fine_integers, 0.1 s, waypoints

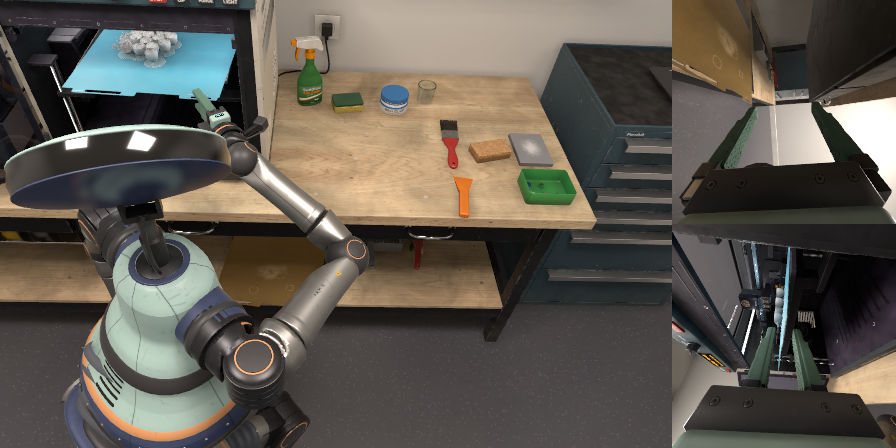R 345 304 813, 24 97 0, 0 0 -100, 25. L 251 278 167, 95 -31 -5, 4 -2 100, 80. Camera -155 -569 1488, 50 44 -74, 70 -71 5
34516,30411,81348,-15660,1938,-1932,2490,25136,27824,16748,13862,9997,9632,8000

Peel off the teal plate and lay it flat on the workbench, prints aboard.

34585,30567,81342,-15712,1966,-1878,2490,25128,27840,16757,13989,9988,9603,8000
